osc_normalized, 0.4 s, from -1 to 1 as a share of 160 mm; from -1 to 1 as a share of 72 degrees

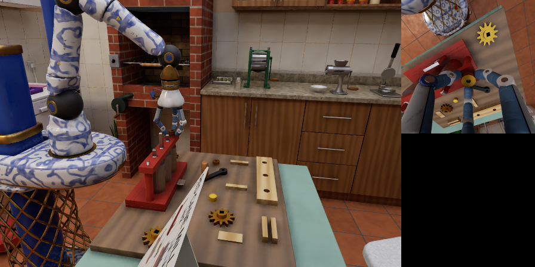R 416 69 175, 0 1 -100, 84 54 1, 31, tips 0 -23 146, 20 12 147, -21 12 146. Base. Camera 688 -783 496, -18 92 -35, 98 20 1

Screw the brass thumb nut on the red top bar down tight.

[0.000, 0.000, -0.001, -0.002, -0.005, 0.643, 0.56, 0.000, 0.000, 0.000, 0.000, 0.000, 0.000, 0.000, 0.000, 0.000, 0.000, 0.000, 0.000]
